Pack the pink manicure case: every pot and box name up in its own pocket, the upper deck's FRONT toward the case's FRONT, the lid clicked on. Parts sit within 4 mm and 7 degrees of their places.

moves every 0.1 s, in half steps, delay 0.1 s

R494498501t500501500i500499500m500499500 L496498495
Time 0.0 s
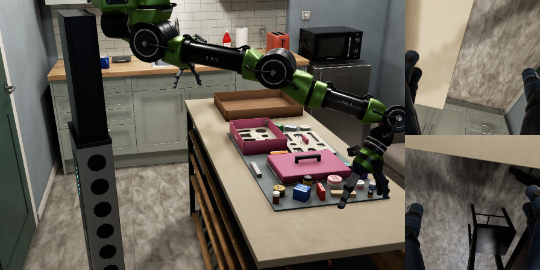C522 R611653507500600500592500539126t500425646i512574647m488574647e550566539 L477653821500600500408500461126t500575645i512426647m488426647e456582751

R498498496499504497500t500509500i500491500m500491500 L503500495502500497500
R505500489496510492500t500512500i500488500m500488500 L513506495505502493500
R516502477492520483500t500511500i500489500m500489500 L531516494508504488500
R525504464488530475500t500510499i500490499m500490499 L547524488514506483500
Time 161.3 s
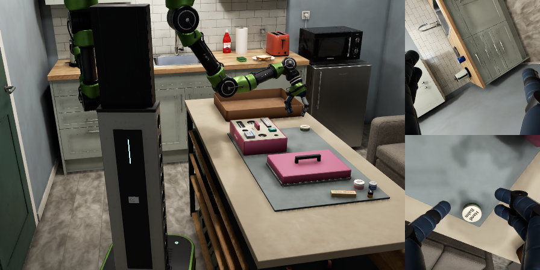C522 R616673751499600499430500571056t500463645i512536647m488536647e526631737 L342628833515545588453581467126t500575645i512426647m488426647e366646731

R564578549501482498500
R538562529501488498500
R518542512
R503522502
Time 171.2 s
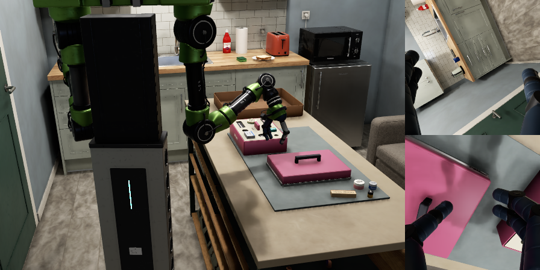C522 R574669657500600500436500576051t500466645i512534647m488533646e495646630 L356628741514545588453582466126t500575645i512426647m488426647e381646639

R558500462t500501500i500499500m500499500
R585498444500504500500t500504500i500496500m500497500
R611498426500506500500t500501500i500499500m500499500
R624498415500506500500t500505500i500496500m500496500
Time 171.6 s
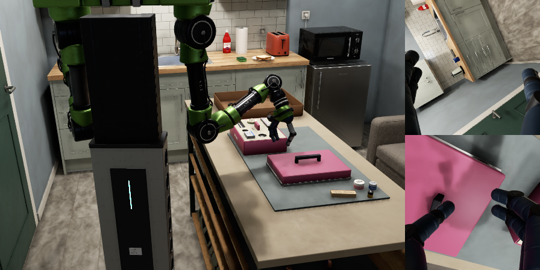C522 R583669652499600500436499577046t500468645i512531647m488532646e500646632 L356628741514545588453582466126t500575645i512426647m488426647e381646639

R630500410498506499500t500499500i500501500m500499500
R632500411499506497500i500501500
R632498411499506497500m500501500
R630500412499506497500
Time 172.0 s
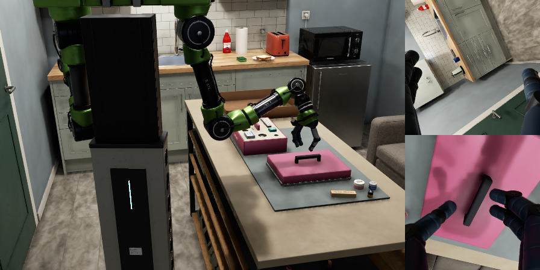C522 R605670637499600500439499579043t500470645i512530647m488530646e516643634 L356627741514545588453582466126t500575645i512426647m488426647e381646639

R630508412499506497500
R630520412499506497500
R625542416499506497500
R618562421499506497500
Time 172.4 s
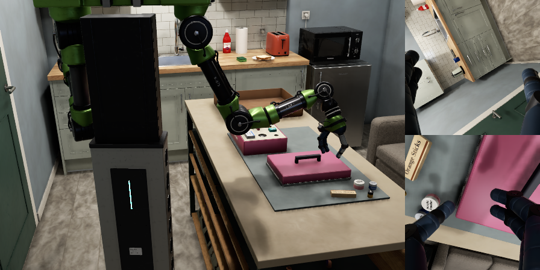C522 R627671623499600501442499582045t500469645i512531647m488530646e534636631 L356628741515545588453582466126t500575645i512426647m488426647e381646639

R600578433
R579582445499504497500
R551568465
R527548482
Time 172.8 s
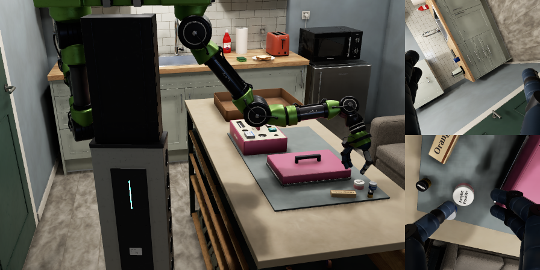C522 R646683610499600500445499583045t500469645i512531647m488530646e550627627 L356627741515545588453581466126t500575645i512426647m488426647e381646639

R509526494
hold
hold
R497498501500500500500
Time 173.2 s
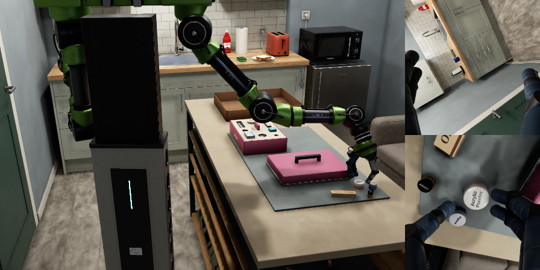C522 R650690608500600500445500584045t500469645i512531647m488530646e554623626 L356628741514545588453581466126t500575645i512426647m488426647e381646639

hold
hold
R497504501
R496508502
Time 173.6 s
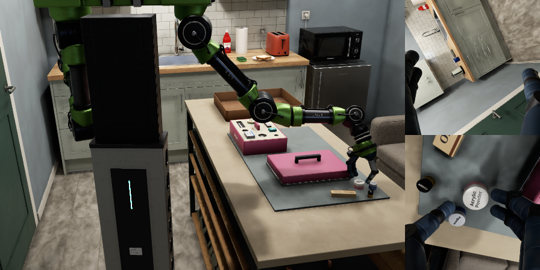C522 R650690608500600500445500584045t500469645i512531647m488530646e554623626 L356627741514545588453581466126t500575645i512426647m488426647e381646639

R496516502
R496520502
R497520501
R497516498t500504500i500496500m500496500
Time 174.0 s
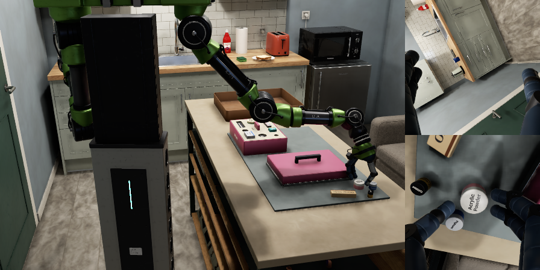C522 R649693609500600500445500584045t500469645i512531647m488530646e554623626 L356628741514545588453581466126t500575645i512426647m488426647e381646639

R498510496i500495500
Rt500504500i500495500m500496500
R498500499t500504500i500495500m500496500
Rt500504500i500495500m500496500
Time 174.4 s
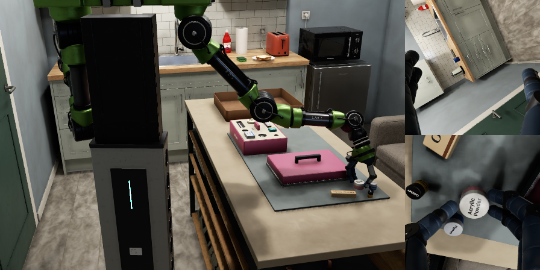C522 R649695608500600500445500584036t500473645i512526646m488526646e555623626 L356628741514545588453581466126t500575645i512426647m488426647e381646639

Rt500504500i500495500m500496500
Rt500499500i500495500m500496500
Rt500502500i500499500m500499500
Rt500506499i500497499m500497499
Rt500510497i500495498m500495498
R498494499
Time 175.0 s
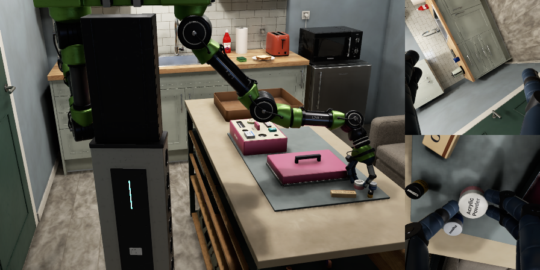C522 R649695609500600500445500584031t500475645i512523647m488524646e555623626 L356628741514545588453581466126t500575645i512426647m488426647e381646639

R494480501t500509497i500493498m500493498
R489462509500498500500t500508498
R471432528500496500500i500492498
R452408549500492500500
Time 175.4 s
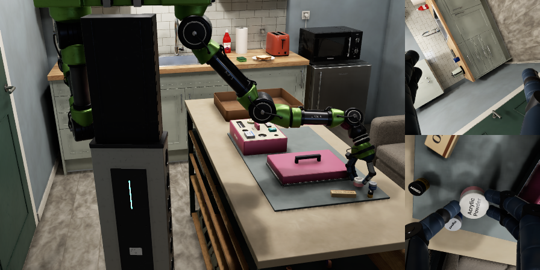C522 R649691610500600500445500583030t500477645i512523647m488524646e554624627 L356627741514545588453581466126t500575645i512426647m488426647e381646639

R432400575500488500500
R416408590500486500500
R403434606501486503500
R396460613501484503500
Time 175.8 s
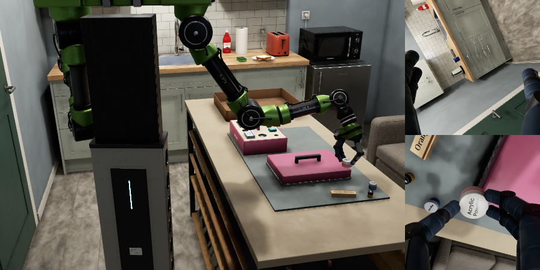C522 R637675622501600500440501580030t500476645i512523647m488524646e543632631 L356628741514545588453581466126t500575645i512426647m488426647e381646639

R394482616501484503500
R392494618502482501500
R392498618502482501500
R392500618502482501500
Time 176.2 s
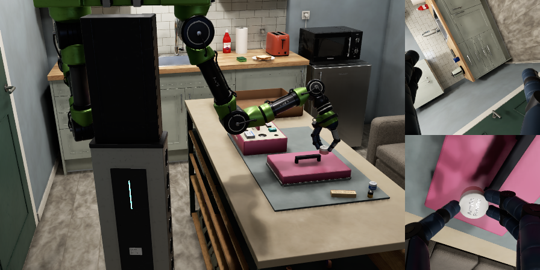C522 R620672643500600500432501573030t500476645i512523647m488524646e528639636 L356628741514545588453581466126t500575645i512426647m488426647e381646639

R392500618502484501500
R392500618502484501500
R392498618502484501500
R394498619502482501500
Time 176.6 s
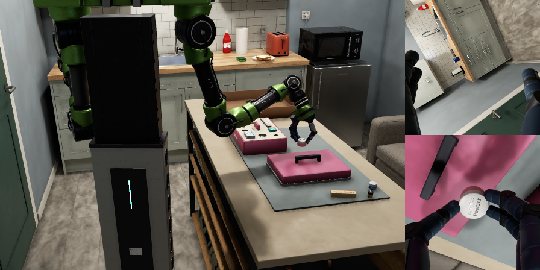C522 R602672664501600500425500566030t500476645i512523647m488524646e516643639 L356628741514545588453581466126t500575645i512426647m488426647e381646639

R394500619499482502500
R394500619499482502500
R394500616502484501500
R399500612502484501500
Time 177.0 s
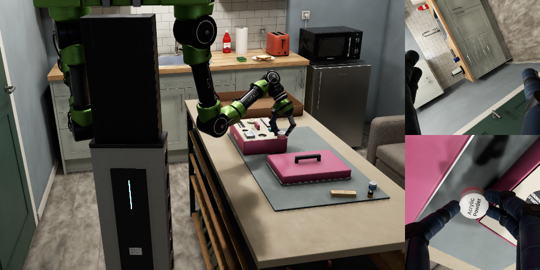C522 R584672684501600499419501558030t500476645i512523647m488524646e508644641 L356628741514545588453581466126t500575645i512426647m488426647e381646639

R413502595502486501500
R431506576502488501500
R454512549
R476518525
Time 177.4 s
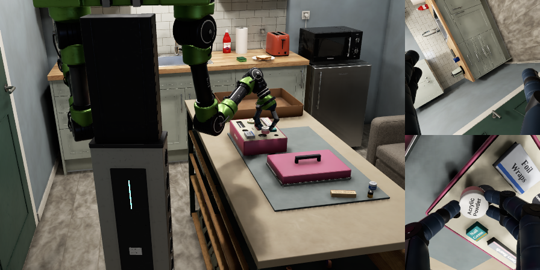C522 R569673701501600500414501551030t500476645i512523647m488524646e505644644 L356628741514545588453581466126t500575645i512426647m488426647e381646639

R492514509
hold
hold
hold
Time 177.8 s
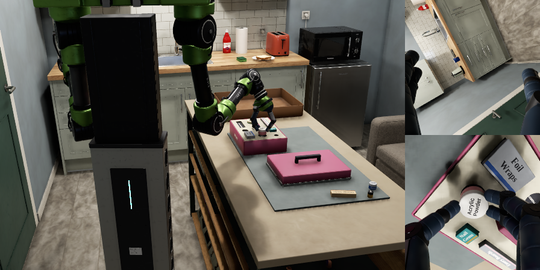C522 R567675703500600500414500551030t500476645i512523647m488524646e504644644 L356628741514545588453582466126t500575645i512426647m488426647e381646639

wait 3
R500498500
hold
hold
R498500499
hold
hold
R499504497501500503500
R499512497
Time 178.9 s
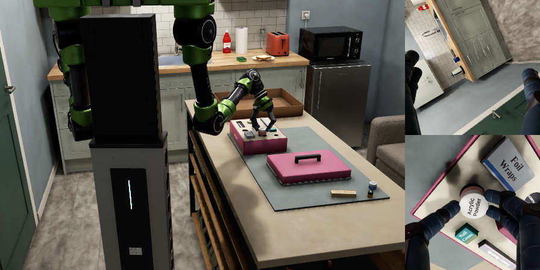C522 R567675703500600500414500551030t500476645i512523647m488524646e504644645 L356628741514545588453582466126t500575645i512426647m488426647e381646639

R502520497
R501522498
R499516497
hold
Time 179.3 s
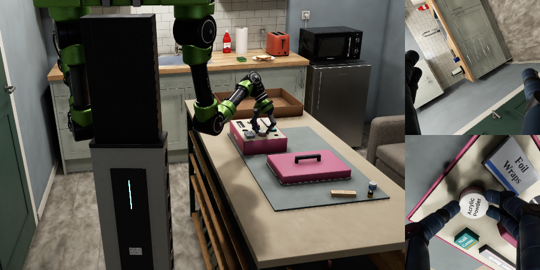C522 R568678703499600500414499551030t500476645i512523647m488524646e504644644 L356628741514545588453581466126t500575645i512426647m488426647e381646639

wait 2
Rt500506499i500494499m500495499
Rt500502500i500498500m500498500
Rt500499500i500501500m500501500
Rt500498500i500502500m500502500
Rt500497500i500503500m500503500
hold
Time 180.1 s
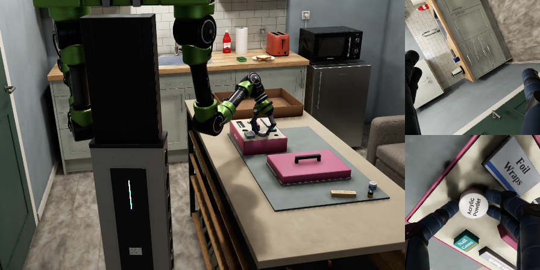C522 R567679703499600500414499551035t500473645i512525647m488526647e504644644 L356628741514545588453582466126t500575645i512426647m488426647e381646639

Ri500503500
Rt500499500
R499496497t500499500
R503484495t500499500
R511470488i500499500
R528466470500498500500t500504499i500496499m500497499
R549470449500496500500t500502500i500498500m500498500
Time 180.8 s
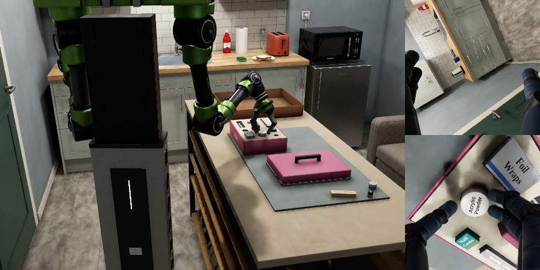C522 R568677702499600500414499551038t500472645i512528647m488527647e504644644 L356628741514545588453582466126t500575645i512426647m488426647e381646639

R574480424500494500500t500503500i500497500m500498500
R592490405500492500500t500499501i500499500m500501501
R602496393500492500500t500500501i500500499m500500501
R606500388500492500500t500499500i500501500
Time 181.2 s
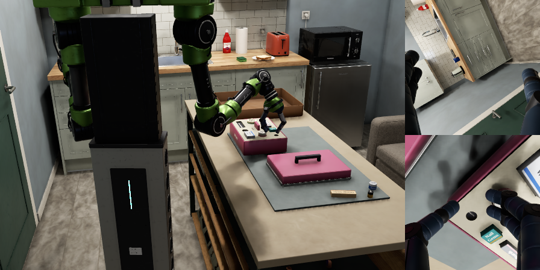C522 R579673692498600501412498548033t500474645i512525647m488525646e506644642 L356628741514545588453582466126t500575645i512426647m488426647e381646639

R609500388499492497500i500501500m500499500
R609498388499492497500
R607498389499492497500
R607498389499492497500
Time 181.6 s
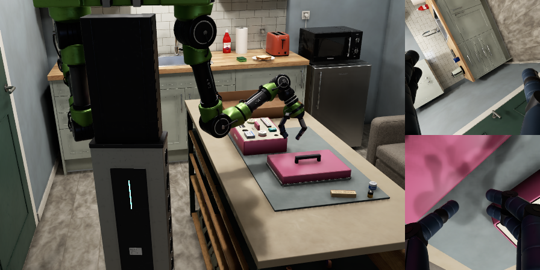C522 R598673673498600501410498543035t500473645i512525646m488525647e511644639 L356628741514545588453582466126t500575645i512426647m488426647e381646639

R609498388499494497500
R609498388499494497500
R609498388499492497500
R607498389499492497500
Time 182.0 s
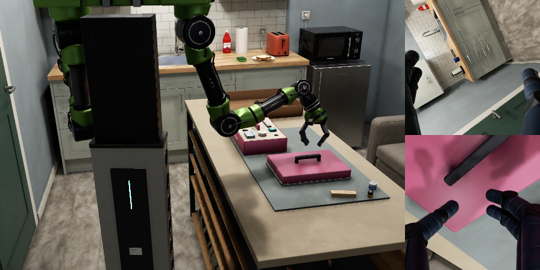C522 R616673653499600501408498540035t500473645i512525646m488525647e522641637 L356628741515545588453582466126t500575645i512426647m488426647e381646639

R607498389499492497500
R606498388499492497500
R606502388499492497500
R606510388499492497500
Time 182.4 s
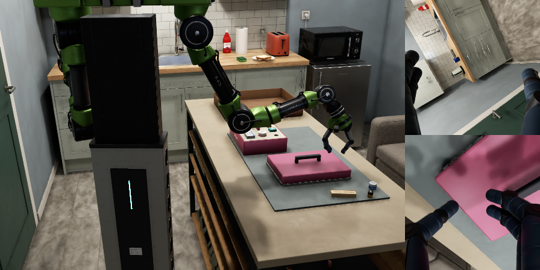C522 R635673634499600501406499535035t500473645i512525646m488525647e535636633 L356628741514545588453581466126t500575645i512426647m488426647e381646639

R603530392498492499500
R598550400499494497500
R580568415499494497500
R562574434
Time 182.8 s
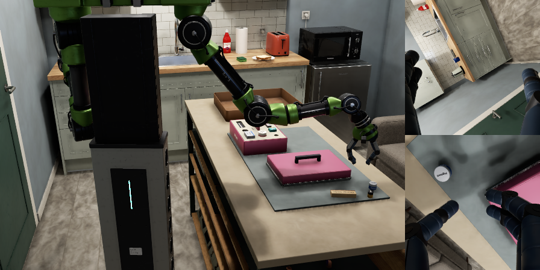C522 R652677618499600500405499531035t500473645i512525646m488525647e551626626 L356628741515545588453582466126t500575645i512426647m488426647e381646639

R535560459
R518540481
R503520495
hold
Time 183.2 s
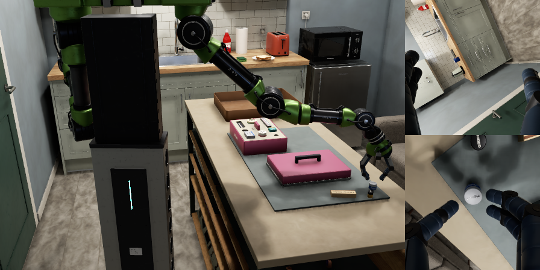C522 R662689606499600500404499529035t500473645i512525646m488525647e561617621 L356627741514545588453581466126t500575645i512426647m488426647e381646639

hold
hold
hold
R500512500
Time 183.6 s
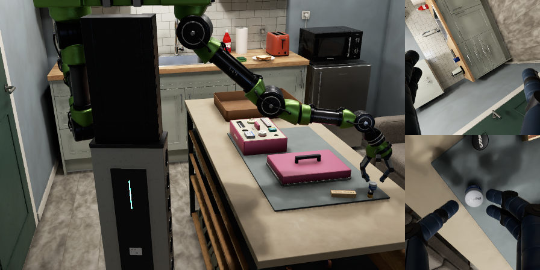C522 R662690607500600500404500529035t500473645i512525646m488525647e561616621 L356628741514545588453581466126t500575645i512426647m488426647e381646639

R499524502500498500500
R497528501
R497524501t500504500i500496500m500495499
R498514499500500500500t500505500i500495500m500494499
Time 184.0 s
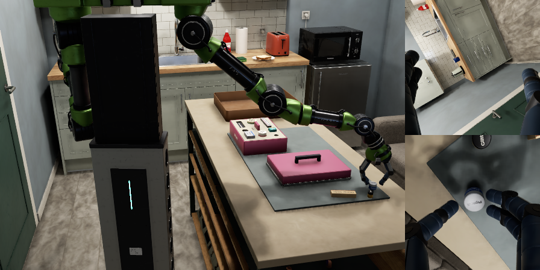C522 R662694607500600500404500528034t500473645i512525646m488525647e563615621 L356627741514545588453581466126t500575645i512426647m488426647e381646639

Rm500494500
Rt500505500i500495500m500496500
Rt500504500i500495500m500496500
Rt500504500i500495500m500495500
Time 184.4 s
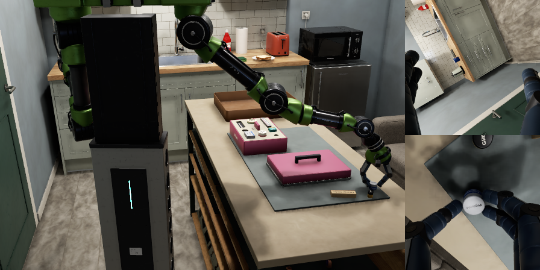C522 R663696607500600500404500528023t500479645i512520647m488519647e564614621 L356628741514545588453581466126t500575645i512426647m488426647e381646639

Rt500499500i500501500m500495500
Rt500503499i500498499m500499499
Rt500507497i500495498m500497498
hold
R496496499t500506498
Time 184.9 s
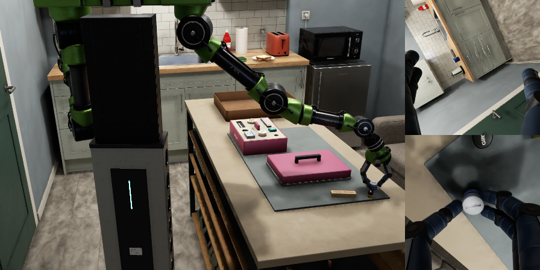C522 R662696607500600500404500528020t500480645i512518646m488517646e564614621 L356628741514545588453581466126t500575645i512426647m488426647e381646639

R488484507500498500500m500496499
R476466520500496500500
R457440538500490500500
R438418555503486499500
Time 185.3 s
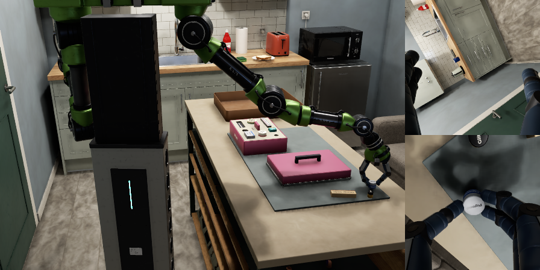C522 R662695608500600500404500528020t500481645i512518646m488518646e561617622 L356627741514545588453581466126t500575645i512426647m488426647e381646639

R423406571506486499500m500495499
R414404579507488500500t500506498i500494498m500494498
R407414586509488501500t500507498i500493498
R402430593509486501500m500494498
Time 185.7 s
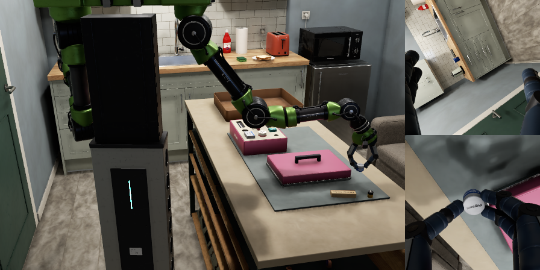C522 R650679619501600502402501520020t500481645i512518646m488517646e546630626 L356628741514545588453581466126t500575645i512426647m488426647e381646639

R396456598509484501500
R393476603506480502500
R389490606504478501500
R389496606502474501500
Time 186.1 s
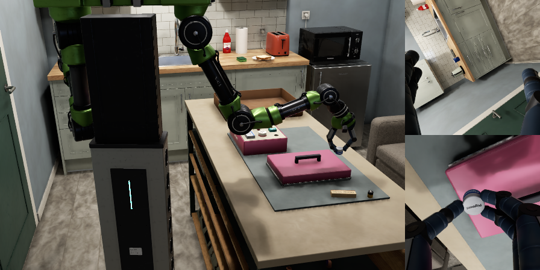C522 R633670636501600506401500511019t500481645i512518646m488517646e532638631 L356627741514545588453581466126t500575645i512426647m488426647e381646639

R389500606502474501500
R392500605501472503500
R392500605499470502500
R392498605497468501500
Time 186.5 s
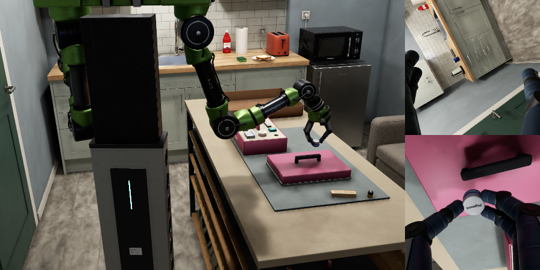C522 R614670655500600506400500496019t500481645i512518646m488517646e517643634 L356628741514545588453581466126t500575645i512426647m488426647e381646639

R392500605496466499500
R392500605496464499500
R392500605494464498500
R390498604494464498500
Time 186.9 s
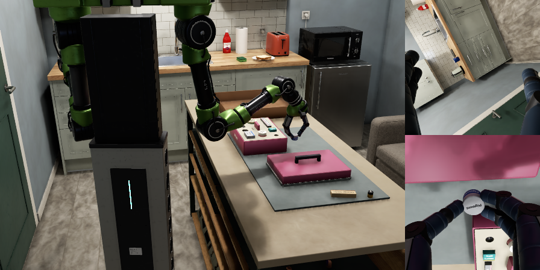C522 R596670673499600503403500476019t500481645i512518646m488517646e506645634 L356628741514545588453581466126t500575645i512426647m488426647e381646639

R390498604496466499500
R391498602498470499500
R393500603500472500500
R393500603502474501500
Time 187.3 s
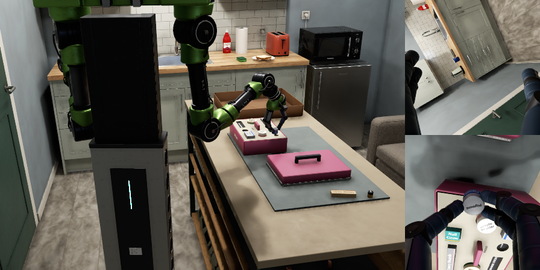C522 R577670692501600499410500457019t500481645i512518646m488517646e499646634 L356628741514545588453581466126t500575645i512426647m488426647e381646639

R394500602502474501500
R396502598502474501500
R410512586502478501500
R429524568501482503500
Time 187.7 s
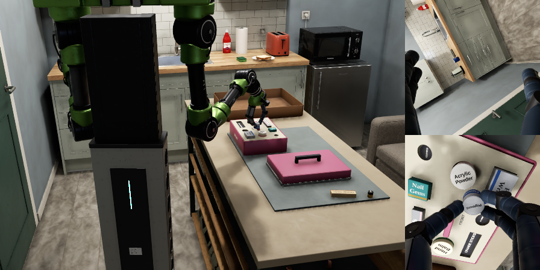C522 R559670710501600499418501443019t500481645i512518646m488517646e497646635 L356628741514545588453581466126t500575645i512426647m488426647e381646639

R456530543501488503500
R477528523
R491520506
hold
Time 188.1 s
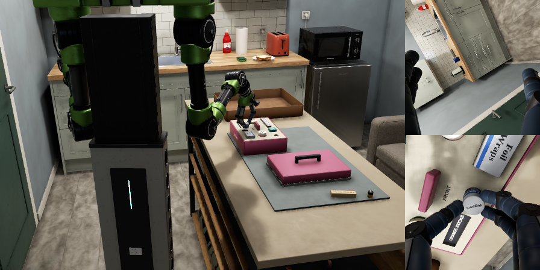C522 R549674720500600499423500436019t500481645i512518646m488517646e497646636 L356628741514545588453582466126t500575645i512426647m488426647e381646639

hold
hold
R501504498502500501500
R500510500503500502500
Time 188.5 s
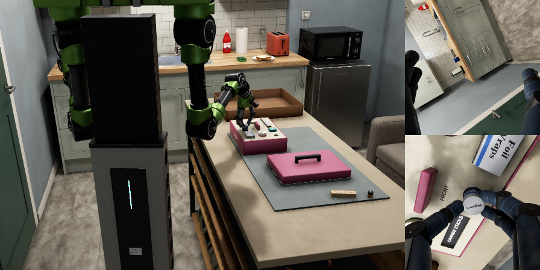C522 R549676720500600500423500436019t500481645i512518646m488517646e497646636 L356628741514545588453582466126t500575645i512426647m488426647e381646639

R501518498
R501520498
R501516498
hold
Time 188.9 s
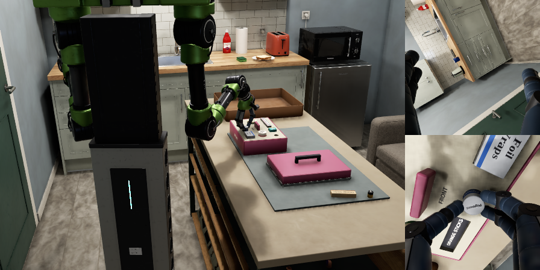C522 R549679720499600501423500436019t500481645i512518646m488517646e496646635 L356628741514545588453582466126t500575645i512426647m488426647e381646639

hold
hold
Rt500505499i500495499m500495499
Rt500502500i500498500m500498500
Rt500499500i500501500m500501500
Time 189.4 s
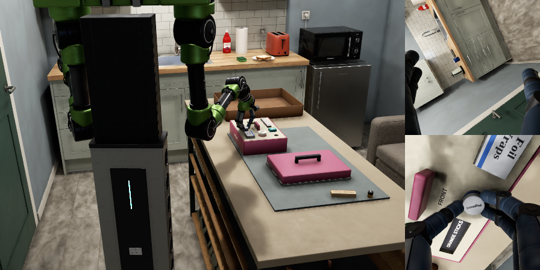C522 R549680720499600501423500436019t500481645i512518646m488517646e496646635 L356628741514545588453582466126t500575645i512426647m488426647e381646639

Rt500498500i500502500m500502500
Rt500498500i500503500m500503500
hold
hold
